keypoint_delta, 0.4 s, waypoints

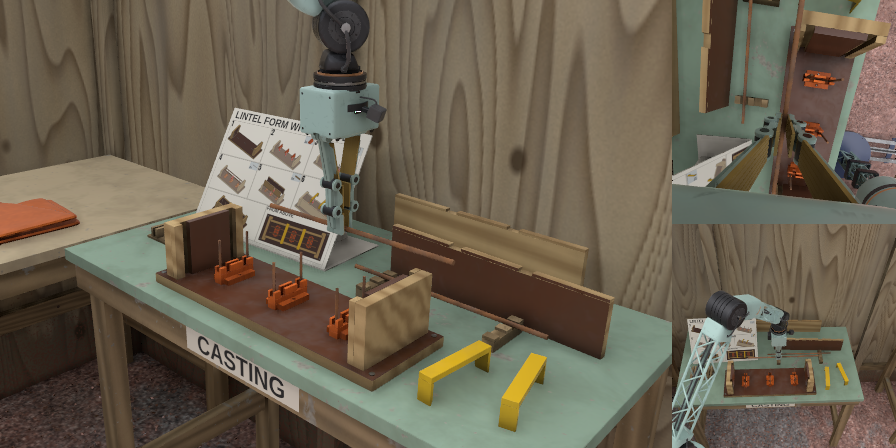R 16 439 1208, 2 100 0, -67 1 -74, 9. Base. Camera 1462, 1 35 94, 100 -2 0

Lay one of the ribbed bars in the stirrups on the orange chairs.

R417515510489501493501500507 B499500500
